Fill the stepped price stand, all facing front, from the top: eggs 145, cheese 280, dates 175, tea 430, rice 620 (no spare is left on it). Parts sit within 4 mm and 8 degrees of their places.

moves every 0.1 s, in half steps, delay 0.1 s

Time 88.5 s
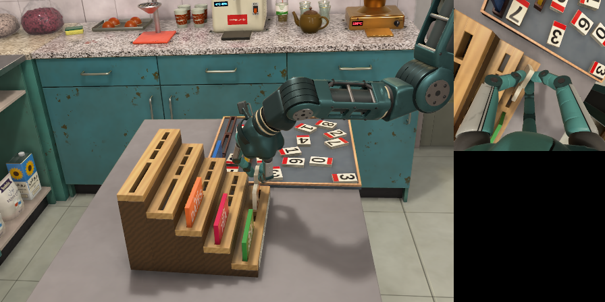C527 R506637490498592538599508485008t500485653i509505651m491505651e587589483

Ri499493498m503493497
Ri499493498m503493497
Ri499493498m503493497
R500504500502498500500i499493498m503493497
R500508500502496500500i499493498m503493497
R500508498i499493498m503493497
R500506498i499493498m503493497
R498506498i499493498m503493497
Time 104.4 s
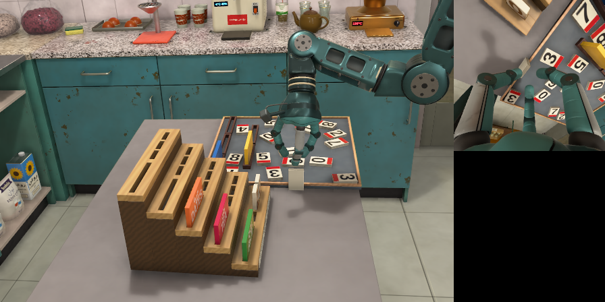C527 R527637507494600504507496600030t500477653i520512653m479512653e594591498

R504522500494510492500
hold
hold
hold
R500506500
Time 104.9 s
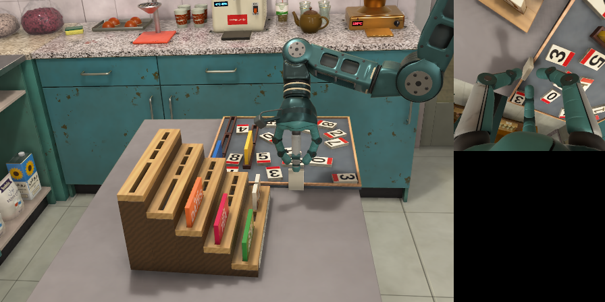C527 R528640507500600500514500599030t500477653i520512653m479512653e591590499

R498514500t500504500i497498500m503498500
R500518500t500503499i497498499m504498499
R500518500t500507498i492495497m508495497
R500516500t500501499i499499499m502499499
R500514500t500503499i496498498m504498498
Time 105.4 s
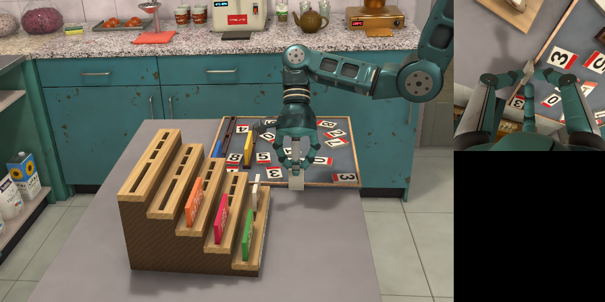C527 R528644507500600500514500599019t500482652i515509651m485509651e592590499

R500508500t500500501i501501501m499500501
Rt500503501i499499501m502499501
Ri499499502
Rt500504500i498499501m503498501
Rt500500501i496498500m504498500
